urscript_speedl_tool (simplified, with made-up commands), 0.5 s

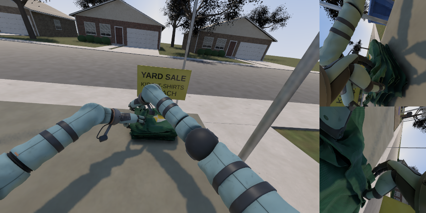R -85 361 578, 13 78 61, -99 10 8, 50, tips 13 7 104, 17 70 105, 3 69 105. L -75 363 441, 21 81 55, -93 35 -15, 51, tips 13 -7 104, 17 -72 105, 3 -69 105. Base. Head -19 13. Camera 439, 5 49 87, 99 -10 0

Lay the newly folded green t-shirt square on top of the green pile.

right: speedl(in_tool([-0.003, 0.015, -0.006, -0.11, 0.00, 0.09]), a=5)
right: rq_move(95)
right: set_thumb([0.000, 0.002, -0.001])
right: set_index([0.001, -0.004, 0.001])
right: set_middle([0.000, 0.000, 0.000])
left: speedl(in_tool([-0.005, 0.012, -0.009, -0.19, -0.03, 0.11]), a=5)
left: rq_move(94)
left: set_thumb([-0.001, -0.004, 0.000])
left: set_index([0.000, 0.003, 0.001])
left: set_middle([0.000, 0.002, 0.001])
set_base([0.000, 0.000, 0.000])
set_head([0.00, 0.00])
